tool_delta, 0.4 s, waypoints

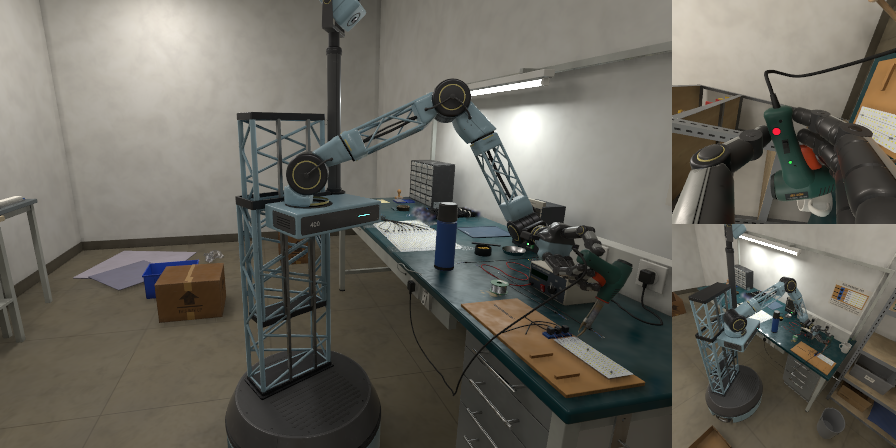R 624 318 883, 11 4 -99, -20 98 2, 32, tips 0 -27 176, 30 19 177, 0 28 177, -30 61 178. Base. Camera 548, 0 25 97, 100 0 0

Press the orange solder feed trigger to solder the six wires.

R496506500500499501486t500525491i500482492m500479493r500499500 B500500500
